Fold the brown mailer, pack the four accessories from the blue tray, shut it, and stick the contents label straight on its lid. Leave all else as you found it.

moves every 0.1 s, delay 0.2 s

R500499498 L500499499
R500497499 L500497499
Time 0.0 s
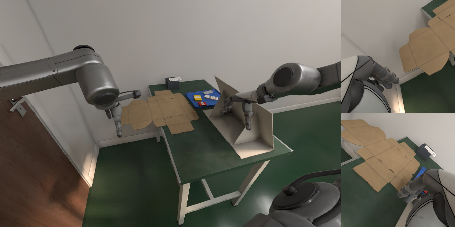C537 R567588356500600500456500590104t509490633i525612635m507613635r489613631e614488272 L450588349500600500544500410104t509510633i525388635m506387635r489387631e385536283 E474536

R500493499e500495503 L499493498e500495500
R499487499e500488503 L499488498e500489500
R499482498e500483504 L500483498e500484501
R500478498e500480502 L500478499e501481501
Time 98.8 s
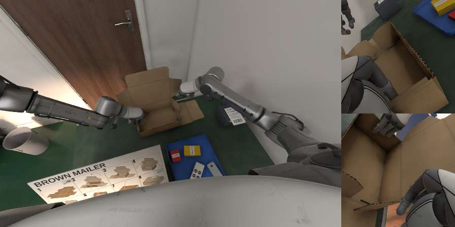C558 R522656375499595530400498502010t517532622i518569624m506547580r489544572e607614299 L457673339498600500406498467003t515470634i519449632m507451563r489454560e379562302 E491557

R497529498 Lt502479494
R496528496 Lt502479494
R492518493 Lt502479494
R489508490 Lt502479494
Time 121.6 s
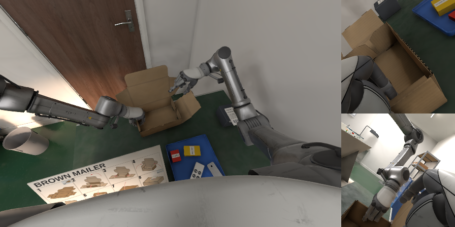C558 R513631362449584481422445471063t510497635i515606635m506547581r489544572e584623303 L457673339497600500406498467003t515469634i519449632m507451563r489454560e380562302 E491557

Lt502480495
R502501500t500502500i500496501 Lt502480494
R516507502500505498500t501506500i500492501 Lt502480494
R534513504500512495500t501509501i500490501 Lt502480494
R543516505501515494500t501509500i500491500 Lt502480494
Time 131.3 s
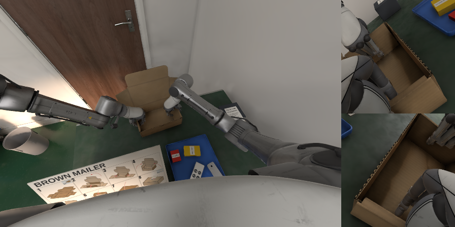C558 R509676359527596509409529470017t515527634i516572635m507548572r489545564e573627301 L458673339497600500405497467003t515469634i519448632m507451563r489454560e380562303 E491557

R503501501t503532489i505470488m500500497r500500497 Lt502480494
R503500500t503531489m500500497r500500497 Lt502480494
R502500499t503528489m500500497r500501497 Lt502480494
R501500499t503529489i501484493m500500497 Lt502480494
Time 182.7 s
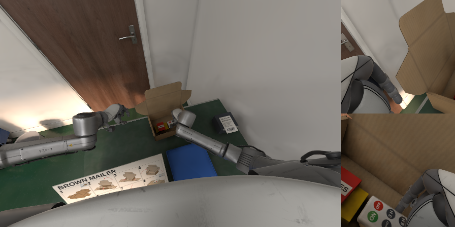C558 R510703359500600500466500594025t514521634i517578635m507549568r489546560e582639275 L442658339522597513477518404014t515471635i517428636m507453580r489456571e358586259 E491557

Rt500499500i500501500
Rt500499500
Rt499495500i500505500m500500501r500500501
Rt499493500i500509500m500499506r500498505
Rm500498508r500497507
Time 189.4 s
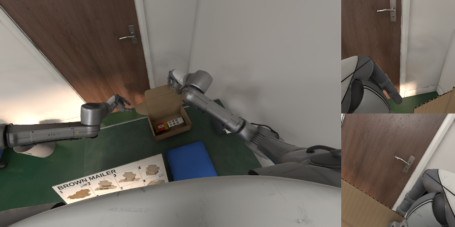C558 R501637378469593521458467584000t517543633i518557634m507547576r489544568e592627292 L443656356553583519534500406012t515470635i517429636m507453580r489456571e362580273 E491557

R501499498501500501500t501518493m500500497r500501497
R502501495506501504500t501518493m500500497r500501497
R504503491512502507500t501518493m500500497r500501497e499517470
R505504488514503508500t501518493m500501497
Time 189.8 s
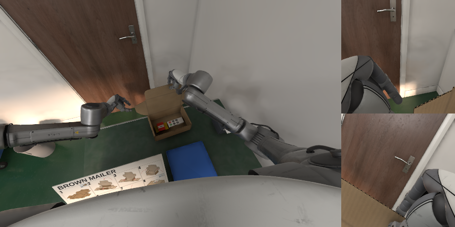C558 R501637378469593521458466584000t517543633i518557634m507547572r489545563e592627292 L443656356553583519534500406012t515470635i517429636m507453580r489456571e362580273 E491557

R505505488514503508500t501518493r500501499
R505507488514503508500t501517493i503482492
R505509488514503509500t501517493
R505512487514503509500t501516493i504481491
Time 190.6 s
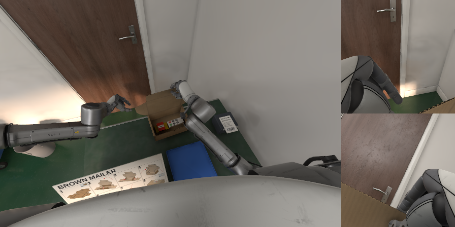C558 R504639370453568557476428566000t518546632i517560635m507548568r489546560e581644255 L443656357553583519534500406012t515470635i517429636m507453580r489456571e362580274 E491557

R503524492505502503500t500508497i503483494
R503522493501501501500t499500500i501492498
R503518493497500499500t499496502i500497499
R503513493496499499500t499497501
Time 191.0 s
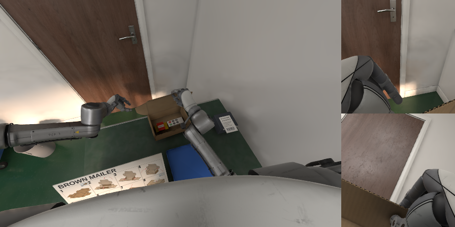C558 R506644366451557566483419556000t519553629i517565636m507548568r489546560e570646242 L443656357553583519534500406012t515470635i517429636m507453580r489456571e362580275 E491557

R503511492497499499500t500498500i501497499
R503515493500500500500t500498500i501497499
R502521495504501502500t499497500i500498499
R500525498507502504500t498490501i499502498m500499503r500499503
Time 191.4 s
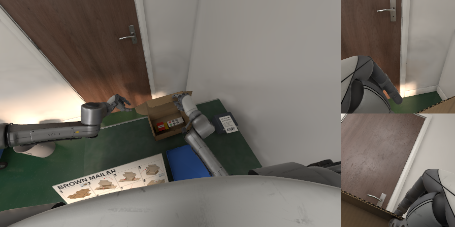C558 R507649362451559564482421559000t518547631i517567636m507548568r489546560e572646237 L443656357553583519534500406012t515470635i517429636m507453580r489456571e362580274 E491557

R499526501508502505500t497482502i500505498m500500505r500498506
R498525504508502505500t496478502i500507498m500497506r500497507
R498523505507502505500t498487502i501504499m500499507r500499506
R499515503504502503500t499496501m500500506r500500505
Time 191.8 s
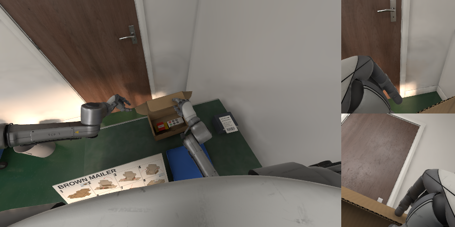C558 R507657362449550570487415551009t516536632i516576635m507548571r489545564e561647233 L443656357553583519534500406012t515470635i517429636m507453580r489456571e362580274 E491557

R501507501501501501500i501493499m500501505r500500503
Rt500501500i500490500
Ri500489500
Ri500487500
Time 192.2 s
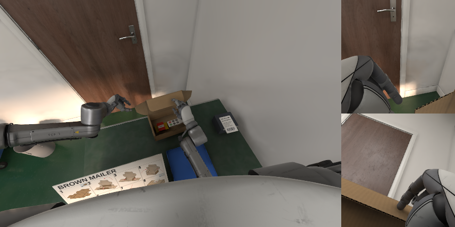C558 R506662363448541575492410544027t514524634i516587635m507547579r489544571e554647234 L444656357553583519534500406012t515470635i517429636m507453580r489456571e362580274 E491557

Ri501486499
Ri501486498
R507501492498500500500i501488498
R517498478496500499500
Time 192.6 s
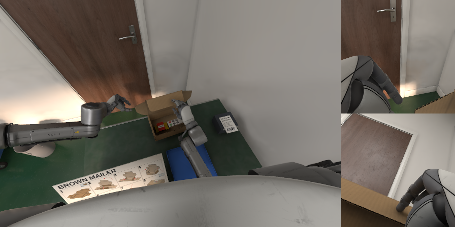C558 R506662363448541575492410544024t514524634i516581636m507547580r489543571e554647234 L444656357553583519534500406012t515470635i517429636m507453580r489456571e362580274 E491557

R525495476493500497500t500502500i500498500
R530493486488500495500t501504500i500503501
R530493499484500493500t501504500
R528493507482500493500t500502500
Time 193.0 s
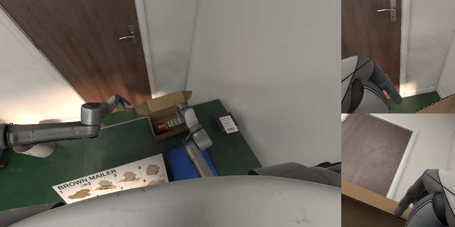C558 R512662356449546573490413549019t514525634i517573635m507547580r489543571e561646226 L444656357553583519534500406012t515470635i517429636m507453580r489456571e362580274 E491557

R527493510482499493500t500505499i500494499m500500499
R527493509483499492500t500501500i499499500m499500500
R526492509483500492500t500502500i499497500
R525492510483500493500t500504499i500496499
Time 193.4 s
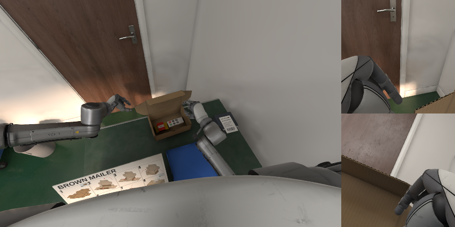C558 R524660358455568558482430569015t515529634i517574635m507547580r489543571e585643232 L443656357553583519534500406012t515470635i517429636m507453580r489456571e362580274 E491557

R525493510483499493500t501513497i502487497m500500497r500501497
R526493511483499492500t500499500i500499500m501500500r500500501
R525494514482499493500t500503500i500497500m501500500r501500500
R525494518482498495500t499493502i499505502m500500502r500500502
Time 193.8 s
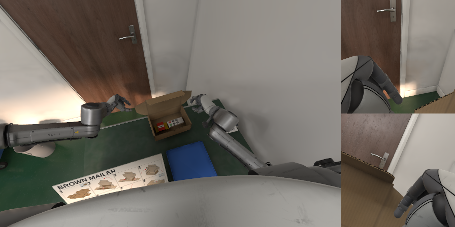C558 R535658361463585538475452584006t516535633i517567634m506547579r489544570e611632250 L443656357553583519534500406012t515470635i517429636m507453580r489456571e362580274 E491557

R524495525482497498500
R521497533483497503500 L500499499
R513498540484497507500
R502498542485496510500
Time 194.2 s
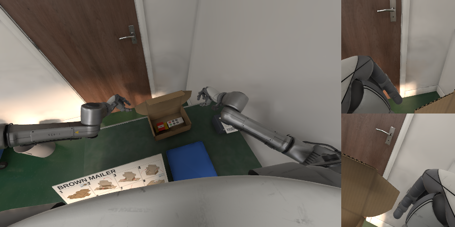C558 R546657368468594513470477593010t515532634i517569635m507547580r489544571e627612271 L443656357553583519534500406012t515470635i517429636m507453580r489456571e361580274 E491557

R491497542486496512500
R480497540487497513500e472481553
R478496529490498510500e472494538
R486497512e483499519
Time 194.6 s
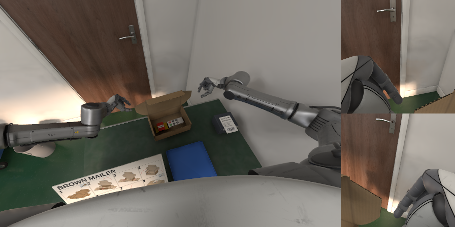C558 R547657385455589489467495594012t515530634i517570636m507547580r489544572e627595295 L443656356552583519534500406012t515470635i517429636m507453580r489456571e361580273 E491557

hold
hold
hold
hold
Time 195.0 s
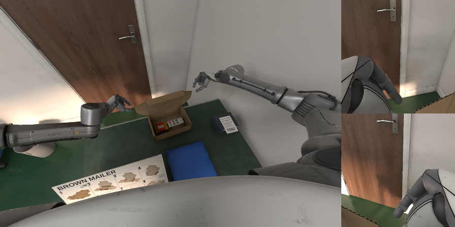C558 R542656392448583480465500594012t515530634i517570636m507547580r489544572e621593304 L444656356553583519534500406012t515470635i517429636m507453580r489456571e362580272 E491557

hold
R498499500
hold
hold
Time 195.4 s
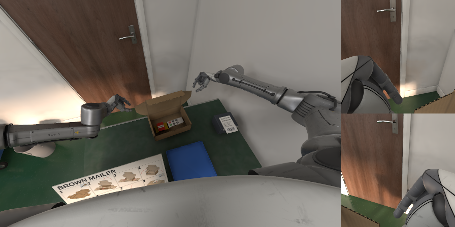C558 R541656393448583481466500594012t515530634i517570636m507547580r489544572e621593304 L443656356553583519534500406012t515470635i517429636m507453580r489456571e361580273 E491557

hold
R499499499e495509499
Re489524493
Re484533488
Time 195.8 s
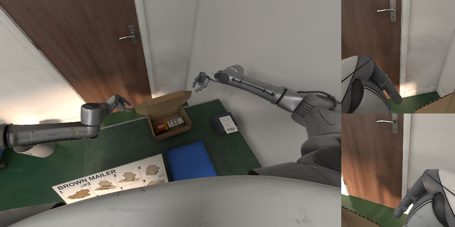C558 R541656393448583481466500594012t515530634i517570636m507547580r489544572e620593305 L443656356553583519534500406012t515470635i517429636m507453580r489456571e362580273 E491557

Re480536487
Re476535489
Re473534490
Re469532491
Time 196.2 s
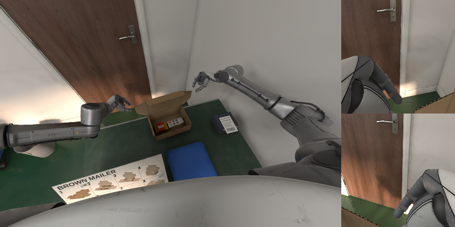C558 R541656393448583481466500594012t515530634i517570636m507547580r489544572e615605300 L443656356553583519534500406012t515470635i517429636m507453580r489456571e361580273 E491557

R499499499e466530493
Re463527495
Re472517498
hold
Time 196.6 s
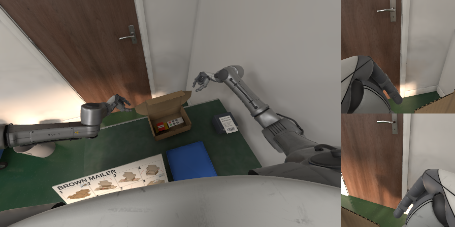C558 R541656393448583481466500594012t515530634i517570636m507547580r489544572e603619295 L443656356553583519534500406012t515470635i517429636m507453580r489456571e362580273 E491557

hold
hold
R494504497500498500500t501505500i500496500 L507504502500502500500t501495500i500505500
R487509494500496500500t500505499i500496499 L513509504500504500500t500495499i500504499e510506513
